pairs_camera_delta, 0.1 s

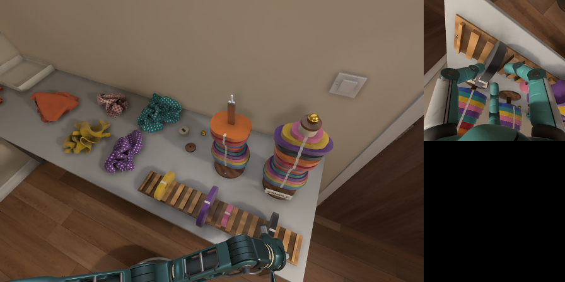R 184 346 691, 21 25 95, -91 -31 29, 42, tips 0 -30 152, 25 15 152, -26 15 152. Base. Camera 1692, -6 -57 -82

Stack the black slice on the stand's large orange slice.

position x=+4 y=+3 z=+15 rotation rx=+0.0 ry=+0.1 rz=+0.0 grip=+1 thumb thumb_x=+0 thumb_y=+0 thumb_z=+0 index index_x=+0 index_y=+0 index_z=+0 middle middle_x=+0 middle_y=+0 middle_z=+0
